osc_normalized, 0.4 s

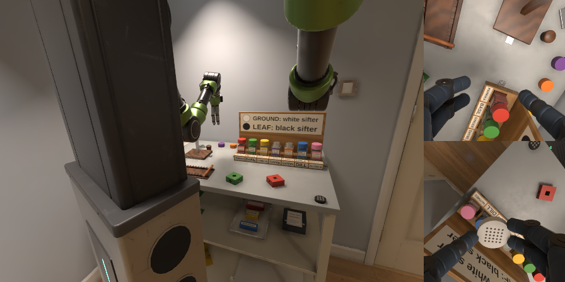R 727 -23 342, 0 0 -100, -95 31 0, 33, tips 0 -28 145, 12 23 146, -12 22 146. L 569 435 247, 5 2 -100, 78 62 6, 57, tips 0 38 145, 12 -36 147, -12 -37 147. Base. Camera -214 -308 478, 67 68 -31, 70 -72 -6

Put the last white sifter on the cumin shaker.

[0.000, 0.000, 0.000, 0.000, 0.000, 0.000, 0.71, 0.000, 0.000, 0.000, 0.000, 0.000, 0.000, 0.000, 0.000, 0.000, 0.000, 0.000, 0.000, 0.000, 0.000, 0.000, 0.09, 0.000, 0.000, 0.000, 0.000, 0.000, 0.000, 0.000, 0.000, 0.000, 0.012, 0.421, -0.129]
